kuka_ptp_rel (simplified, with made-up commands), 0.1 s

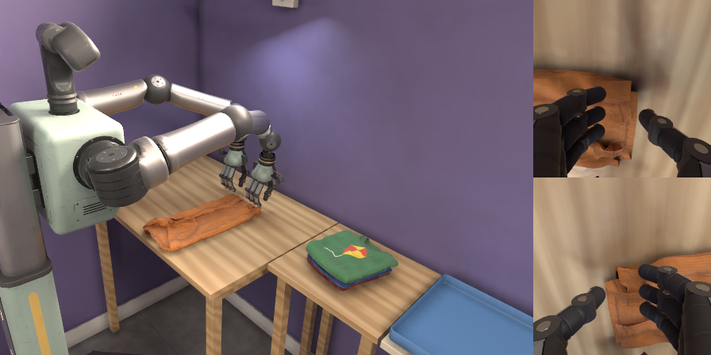R joints 102 0 -130 49 -64 39 -37, 670 -69 67, -6 7 -100, -100 -2 5, 35, tips 0 -27 145, 23 26 147, 0 26 147, -23 26 147. L joints 103 0 -132 50 -63 41 -35, 670 78 66, -6 -7 -100, 100 0 -7, 35, tips 0 27 145, 23 -25 147, 0 -26 147, -23 -25 147. Torso joints 674. Base. Camera -255 -1026 788, 64 64 -43, 73 -68 6

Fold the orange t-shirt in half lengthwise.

R: PTP_REL {A1 -0.18, A2 0.01, A3 -0.09, A4 -0.13, A5 0.13, A6 -0.04, A7 -0.05}
R: GRIP(36.8)
R: SET_thumb({thumb_x 0.0, thumb_y -2.6, thumb_z 0.1})
R: SET_middle({middle_x 0.0, middle_y 1.7, middle_z 0.1})
L: PTP_REL {A1 -0.12, A2 0.23, A3 0.14, A4 0.30, A5 0.11, A6 -0.34, A7 0.09}
L: GRIP(36.1)
L: SET_thumb({thumb_x 0.0, thumb_y 1.2, thumb_z 0.1})
L: SET_index({index_x 0.0, index_y -1.3, index_z 0.1})
L: SET_middle({middle_x 0.0, middle_y -1.3, middle_z 0.1})
L: SET_ring({ring_x 0.0, ring_y -1.7, ring_z 0.1})
